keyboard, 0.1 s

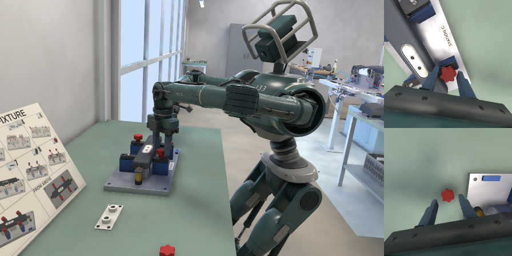R -74 424 1324, 0 100 0, 17 0 -98, 49. L -80 374 997, 0 100 0, 76 0 -65, 43. Base. Camera 482, 2 28 96, 100 -7 0

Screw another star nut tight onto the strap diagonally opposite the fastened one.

L> q12
